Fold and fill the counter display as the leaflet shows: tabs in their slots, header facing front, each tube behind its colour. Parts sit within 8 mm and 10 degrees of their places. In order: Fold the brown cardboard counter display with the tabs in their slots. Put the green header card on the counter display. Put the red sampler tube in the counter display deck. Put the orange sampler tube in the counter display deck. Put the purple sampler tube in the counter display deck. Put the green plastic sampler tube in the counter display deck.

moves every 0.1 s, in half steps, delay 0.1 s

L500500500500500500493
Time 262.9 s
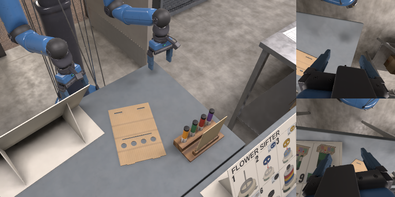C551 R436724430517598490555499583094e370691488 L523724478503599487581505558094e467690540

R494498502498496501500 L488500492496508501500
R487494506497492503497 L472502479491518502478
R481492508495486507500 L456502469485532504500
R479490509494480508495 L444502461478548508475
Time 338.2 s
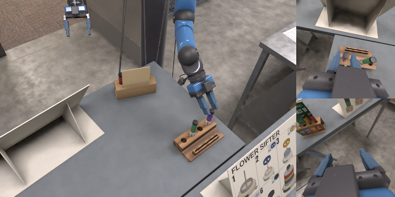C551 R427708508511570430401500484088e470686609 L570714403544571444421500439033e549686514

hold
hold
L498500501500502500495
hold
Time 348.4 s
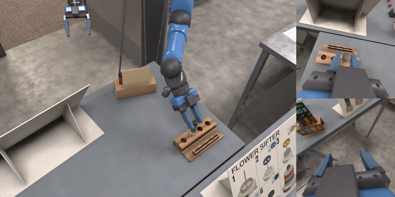C551 R427708508511570430401500484088e470686609 L554715388543571444421500438033e542679500

hold
L500500500500500500495
hold
L500498500
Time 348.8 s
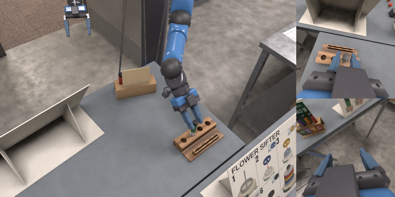C551 R427708508511570430401500484088e470686609 L554715388543571444421500439033e542679500

hold
L498500501500500500495
hold
L501500502500500500495
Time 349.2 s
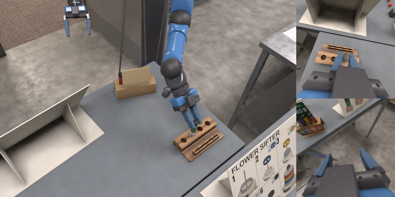C551 R427708508511570430401500484088e470686609 L554715388543571444421500438023e542679500

hold
L500498500500500500495
hold
hold
L500500500
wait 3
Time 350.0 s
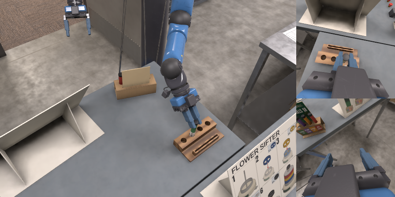C551 R427708508511570430401500484088e470686609 L554715388543571444421500439019e542679500

L500488500
L500474500
L500456500
L500442503
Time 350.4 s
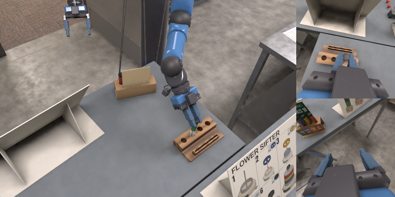C551 R427708508511570430401500484088e470686609 L554711388543571444421500439019e542679500

L496440511500502500500
L491442523500506500500
L483448545502510499500
L474454566502514499500
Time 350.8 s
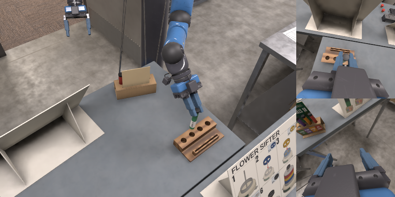C551 R427708508511570430401500484088e470686609 L552697394540571442418500442019e542680502

L467462579500516500500
L462472586500518500500
L462480589500518500500
L460484590500518500500
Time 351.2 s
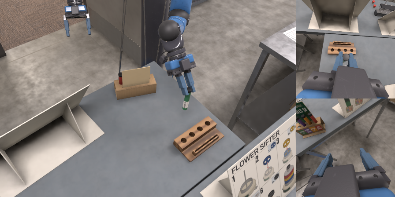C551 R427708508511570430401500484088e470686609 L545691410533571438412500452019e542685513

L459486589500518500500
L459490589502516499500
L458492590502512499500
L454494588500512500500
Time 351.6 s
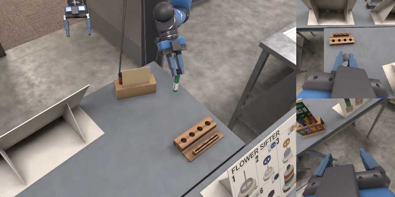C551 R427708508511570430401500484088e470686609 L536688429526571434407500464019e544689529

L449496586500510500500
L445500584500508500500
L440506575501508502500
L436516564
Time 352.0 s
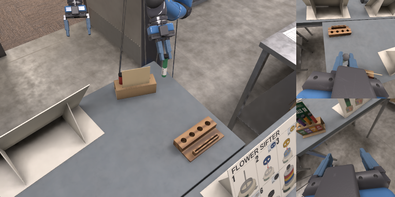C551 R427708508511570430401500484088e470686609 L522687450520570432404500472019e549691543

L438528544502504499500
L442540525
L458544509501502502500
L474540500
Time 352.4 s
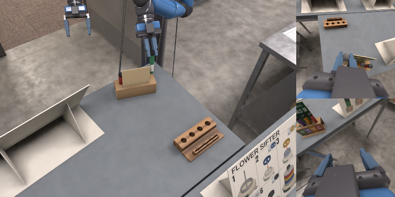C551 R427708508511570430401500484088e470686609 L511693456519571432404500473019e550691545

L489524499
L497508500
hold
hold
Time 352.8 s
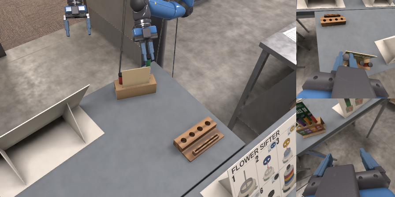C551 R427708508511570430401500484088e470686609 L509698456518571432404500474019e551691545

L500508500500502500500
L500516500
L500520500
L500524500
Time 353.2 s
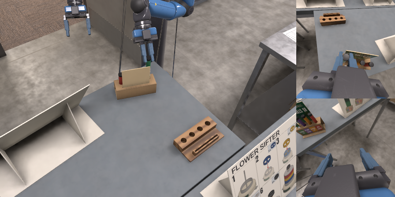C551 R427708508511570430401500484088e470686609 L509700456518571432403500474019e552691546

L500532500
L501542502
L500548500
L500548500
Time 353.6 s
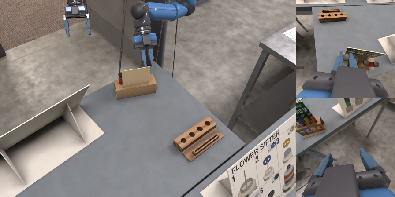C551 R427708508511570430401500484088e470686609 L509708456518571432403500474019e554691548

L500536500
L501524502
L501516502
L500510500501500502510
